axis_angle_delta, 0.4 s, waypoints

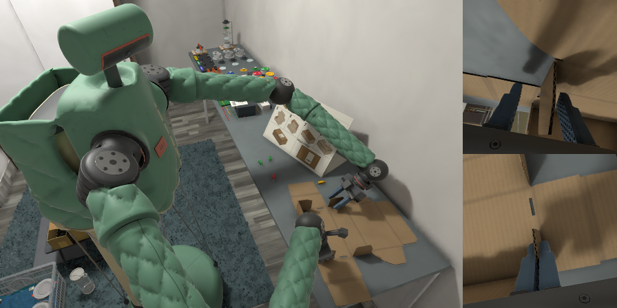R 701 -197 46, 42 7 -91, 17 -99 0, 2. L 790 52 29, -67 -12 -73, 17 -99 1, 45. Base. Camera 424 -737 989, -5 76 -65, 100 2 -5

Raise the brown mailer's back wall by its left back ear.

right position: 0.0 0.0 0.0; rotation: 0.36 0.93 0.04 0.3; gripper: 0.0
left position: 1.4 0.3 -0.8; rotation: -0.31 0.95 0.05 1.8
base: 0.0 0.0 0.0
